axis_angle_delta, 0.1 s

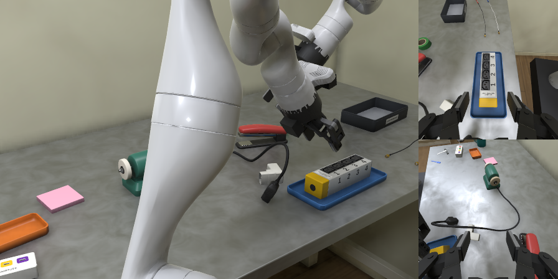R 570 -166 183, 9 65 -76, 99 -13 0, 63. L 405 -167 143, 11 -62 -78, -99 -17 0, 66. Camera -302 483 546, 81 -43 -40, -47 -88 0

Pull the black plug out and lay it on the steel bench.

right position: 0.0 0.0 0.0
left position: -0.1 0.9 1.8; rotation: 0.31 0.30 -0.90 0.2
